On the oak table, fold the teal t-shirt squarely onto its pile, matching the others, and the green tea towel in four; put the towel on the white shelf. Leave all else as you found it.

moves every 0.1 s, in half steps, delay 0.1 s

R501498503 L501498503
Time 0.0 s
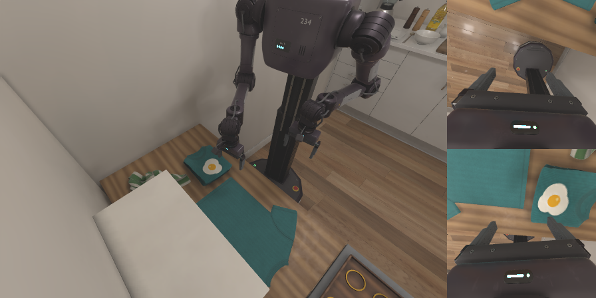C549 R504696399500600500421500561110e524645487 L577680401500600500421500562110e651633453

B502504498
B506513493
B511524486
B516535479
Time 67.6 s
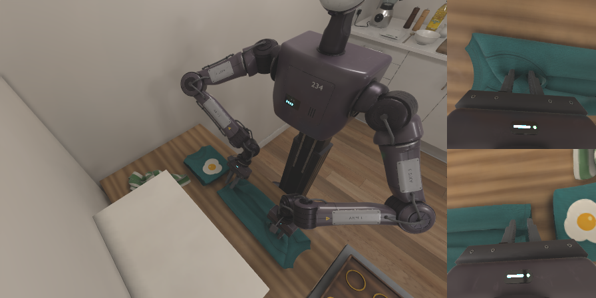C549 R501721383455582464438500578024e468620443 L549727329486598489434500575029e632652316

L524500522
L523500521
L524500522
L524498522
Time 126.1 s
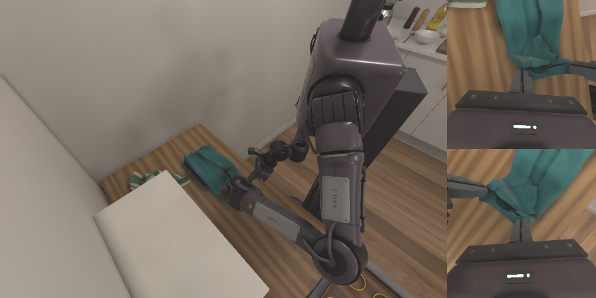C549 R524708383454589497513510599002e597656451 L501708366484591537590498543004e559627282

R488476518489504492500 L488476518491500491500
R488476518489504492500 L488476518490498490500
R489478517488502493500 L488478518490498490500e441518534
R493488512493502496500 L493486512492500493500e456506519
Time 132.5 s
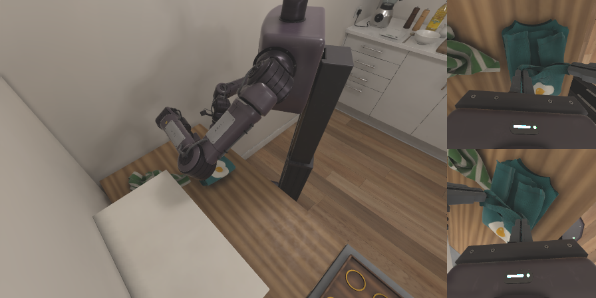C549 R482705433478591466528539588002e553650511 L459705415513599505586486549004e478623346

R493508512488502493500 L494504511490498490500e460474549
R493506512488502493500 L494504511490498490500e466476550
R493506512486504492500 L494504511490500490500e469478554
R494508511486504492500 L494506511490500490500e472480555
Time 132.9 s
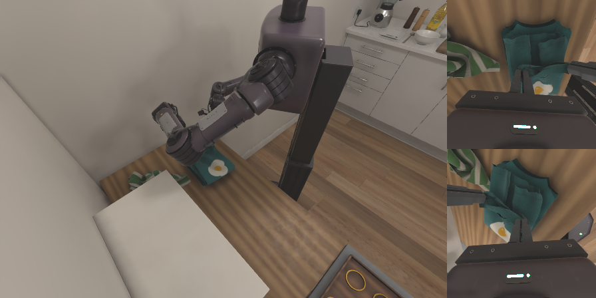C549 R480707435482589458532546583002e553650511 L457707417521598497584483551004e469617355

R494508511488502493500 L494506511490498490500e477482556
R492506511488502493500 L497506510490498490500e480484558
R494508511488504493500 L495506509490500490500e484484559
R494508511488504493500 L495508509491500491500e487486561
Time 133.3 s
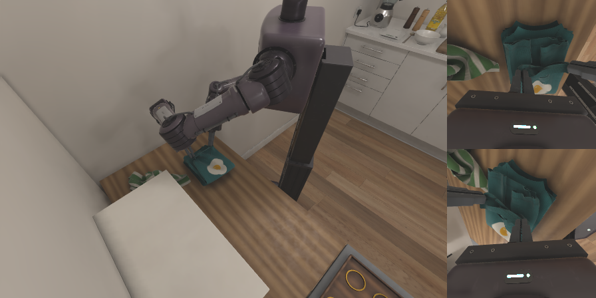C549 R478709438486585449537552577002e552650512 L456708419530595489582481553004e464613367

R495508509489502492500 L495508509491498491500e491486563
R493508508488502493500 L498508508490498490500e496490571
R495508509489504494500 L496508507489498492500e501494573
R499506506493502496500 L497504505e500496550
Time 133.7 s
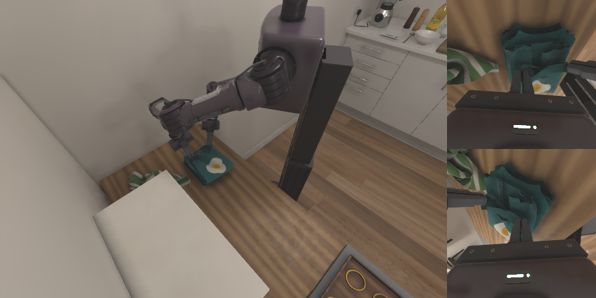C549 R476711440490580442542557571002e551650512 L454711421537591482580478556004e462610380

L501500503498500499500e501496523
L502498496
R501498498
hold
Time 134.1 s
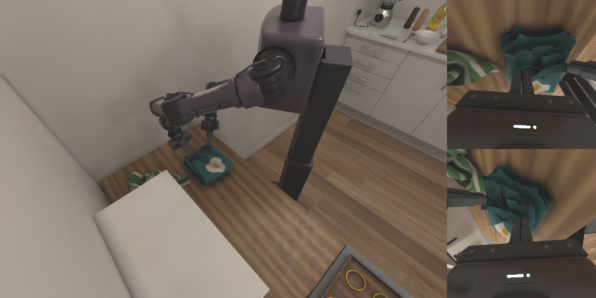C549 R476712441491579439543558569002e551649512 L453711422539590479580478557004e462609386

hold
R500500504 L500500504
R496500507 L496500507
R495500509 L496498507e500492525
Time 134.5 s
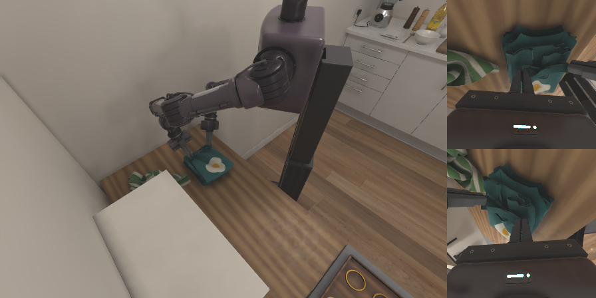C549 R475712441491579439543558569002e550649512 L453711422539590479579478557004e462609387

R495498509 L495498504e500492525
R495498509 L494500506e502494526
R496500507 L496500507
R496500507 L494498506
